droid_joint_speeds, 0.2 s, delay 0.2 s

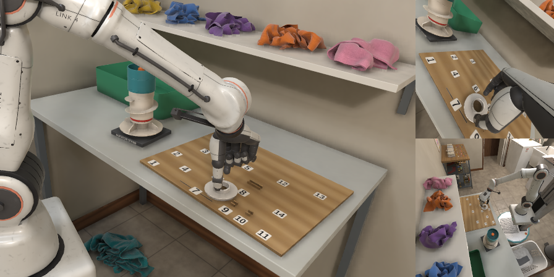R joints 20 3 120 32 51 -100, 552 -50 64, 0 0 -100, 81 58 0, 38, tips 21 25 176, 21 108 178, 9 62 105, -14 57 93, -31 55 85. Torso joints 373. Base. Camera 19 -666 572, 54 71 -44, 82 -57 8

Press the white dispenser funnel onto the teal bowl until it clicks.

[0.01, 0.04, 0.02, 0.05, -0.04, -0.05, 0.72, 0.000, 0.000, 0.000, 0.000, 0.000, 0.000, 0.000, 0.000, 0.000, 0.000, 0.000, 0.000, 0.000, 0.000, 0.000, 0.000, 0.000, 0.000, 0.00]
